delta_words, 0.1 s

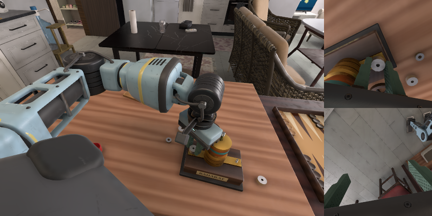R 336 241 -503, 0 100 0, -77 0 64, 110. L 99 413 275, 0 100 1, -60 0 80, 24. Base. Head 40 42. Camera 1293, 0 67 74, 100 0 0

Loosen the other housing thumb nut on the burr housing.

R right 0 L right 0 tipnear 1 ccw 27 close 24 B500500500 E500500
